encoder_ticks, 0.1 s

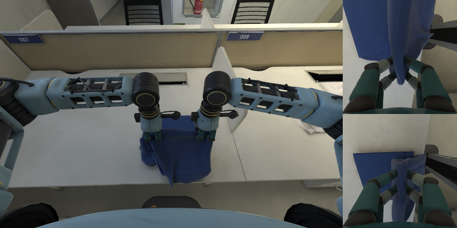R joints 75 44 -84 121 81 -92 -105, 366 -115 944, -6 -1 -100, -100 -4 6, 3, tips 20 -6 130, 19 13 131, -19 11 131, -19 -7 130. L joints 82 33 -92 117 84 -88 87, 362 64 945, -5 0 -100, -100 -4 5, 1, tips 18 8 130, 19 -9 131, -19 -8 132, -19 10 132. Torso joints 730. Base. Head 0 55. Camera 126 0 1419, 57 0 -82, 0 -100 0
2900,2543,1087,3430,2971,996,856,3,20,-6,130,19,13,131,-19,11,131,-19,-7,130,2979,2426,1006,3383,3002,1044,3032,1,18,8,130,19,-9,131,-19,-8,132,-19,10,132,730,0,0,2048,2048,2675

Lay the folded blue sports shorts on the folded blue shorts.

2894,2526,1083,3376,2972,1003,821,0,19,22,111,19,-28,101,-19,-30,100,-19,32,99,2974,2417,999,3332,3011,1054,2993,0,19,-21,111,19,32,98,-19,34,96,-19,-32,98,729,0,0,2048,2048,2674
